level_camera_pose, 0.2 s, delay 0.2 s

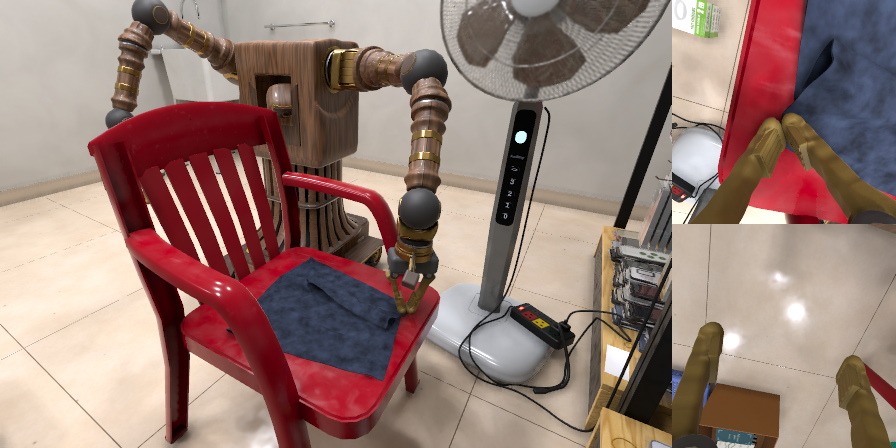R -577 374 1001, 0 100 0, 83 0 -56, 100. L 140 453 588, -3 100 0, -100 -3 -2, 0. Camera 826, 0 42 91, 100 0 0
R356594500500600500583500444100 L535613397497600500400497498000

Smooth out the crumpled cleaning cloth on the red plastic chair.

R356593500500600500583500444100 L536610399498600501400498498000
